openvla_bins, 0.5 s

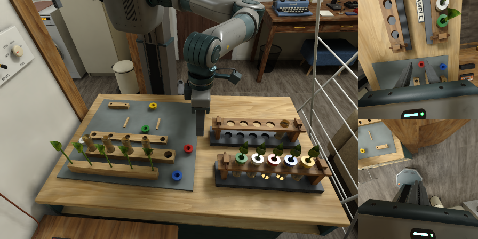R -520 -492 844, 5 70 71, -90 -28 33, 2. L 67 23 638, 6 70 71, -9 71 -70, 41. Base. Camera 1485, -5 -70 -71

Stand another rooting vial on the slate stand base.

128 128 128 128 128 128 12 37 138 119 128 128 128 81 128 128 128
